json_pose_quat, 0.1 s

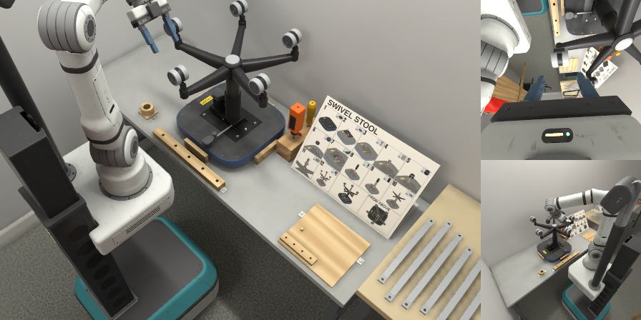R 337 91 1178, 2 -56 -83, 100 2 1, 64. Base. Camera -239 -814 1965, 43 44 -79, 72 -70 0
{"arm": {"position": [0.337, 0.091, 1.178], "rotation": [0.212, 0.671, 0.681, -0.204], "gripper": 0.064}, "base": [0.000, 0.000, 0.000]}

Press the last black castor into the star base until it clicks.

{"done": true}
